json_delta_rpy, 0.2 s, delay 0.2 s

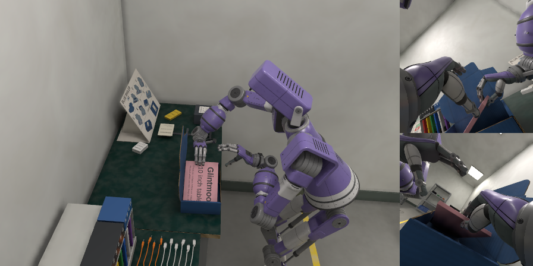R 488 -67 895, -4 83 -56, -4 56 83, 5, tips 15 34 124, 21 54 124, 5 55 124, -12 54 121. L 384 -70 953, 93 2 -38, -38 -1 -93, 96, tips 15 12 123, 21 -106 124, 4 -106 125, -12 -107 122. Base. Camera 452 1322 2065, 3 -82 -58, -100 -7 4

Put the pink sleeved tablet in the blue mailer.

{"right": {"grip": 0.00}, "left": {"position": {"x": 14.8, "y": 0.9, "z": -7.2}}}
